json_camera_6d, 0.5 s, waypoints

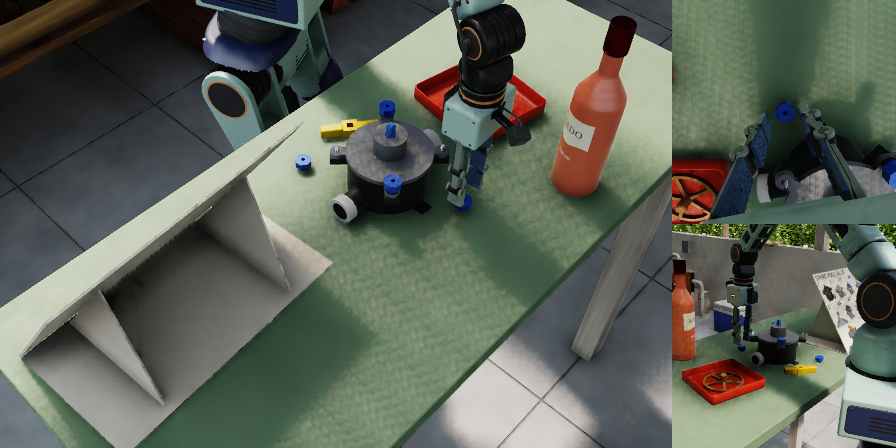R 203 -62 1277, 1 65 76, -65 58 -49, 39. Camera 992, 0 -64 -77
{"arm": {"position": [0.203, -0.062, 1.277], "rotation": [0.758, 0.490, -0.430, -0.652, 0.577, -0.492], "gripper": 0.039}}

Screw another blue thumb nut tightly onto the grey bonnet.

{"arm": {"position": [0.203, -0.044, 1.299], "rotation": [0.767, 0.490, -0.414, -0.642, 0.583, -0.498], "gripper": 0.039}}
